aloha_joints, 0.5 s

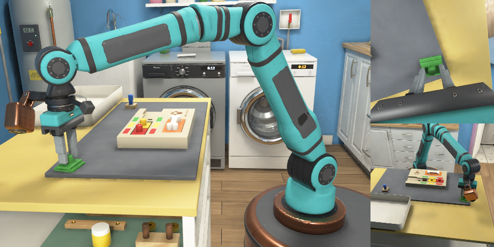R joints -30 25 77 0 78 42, 786 424 44, 0 -1 -100, 21 98 -1, 34. Camera 434 1238 385, 7 -95 -30, -100 -6 -3
[-0.529, 0.434, 1.343, -0.004, 1.364, 0.739, 0.31]

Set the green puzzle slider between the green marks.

[-0.529, 0.434, 1.352, -0.004, 1.353, 0.738, 0.00]
